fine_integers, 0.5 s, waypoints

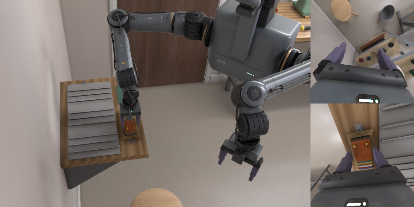R 381 -350 57, 0 0 -100, 70 -71 0, 62. L 584 220 413, 0 0 -100, 0 100 0, 94. Base. Camera 1282 328 1331, -60 -37 -71, -56 83 5
38103,-34999,5704,29041,11960,14,6217,58427,21963,41252,8,-31404,-1,9400,0,0,0

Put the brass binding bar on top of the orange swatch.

31440,-41299,7660,30199,9195,270,3217,58423,21943,41245,8,-31404,2,9400,-17,-4,-2
